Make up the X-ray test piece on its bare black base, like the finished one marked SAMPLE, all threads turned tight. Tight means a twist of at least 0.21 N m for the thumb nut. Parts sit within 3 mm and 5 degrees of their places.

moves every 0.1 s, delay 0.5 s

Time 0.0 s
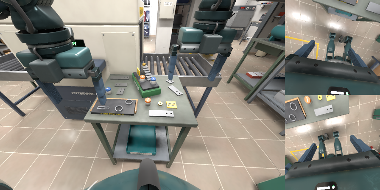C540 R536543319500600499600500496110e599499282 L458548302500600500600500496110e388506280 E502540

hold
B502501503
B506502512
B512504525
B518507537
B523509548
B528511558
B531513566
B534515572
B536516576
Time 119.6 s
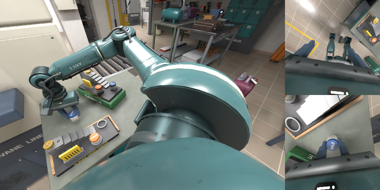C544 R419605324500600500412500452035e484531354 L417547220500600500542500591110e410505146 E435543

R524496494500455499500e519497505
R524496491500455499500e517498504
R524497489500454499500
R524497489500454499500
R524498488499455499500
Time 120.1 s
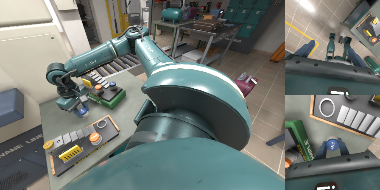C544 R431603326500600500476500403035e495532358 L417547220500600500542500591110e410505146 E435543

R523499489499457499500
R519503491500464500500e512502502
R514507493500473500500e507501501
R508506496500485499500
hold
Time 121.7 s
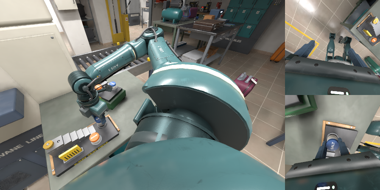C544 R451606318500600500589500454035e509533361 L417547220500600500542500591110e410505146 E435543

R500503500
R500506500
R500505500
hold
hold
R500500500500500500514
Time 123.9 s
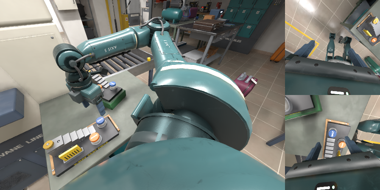C544 R452584318499600500589501454080e512526361 L417547220500600500542500591110e410505146 E435543

hold
hold
hold
hold
hold
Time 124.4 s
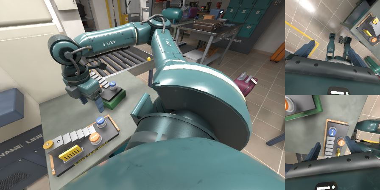C544 R452581318500600500589500454080e513525361 L417547220500600500542500591110e410505146 E435543

hold
hold
hold
hold
hold
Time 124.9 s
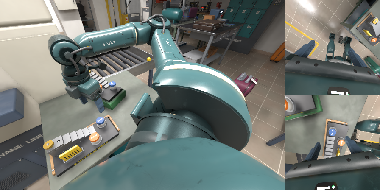C544 R452581318500600500589500454080e513525361 L417547220500600500542500591110e410505146 E435543

done
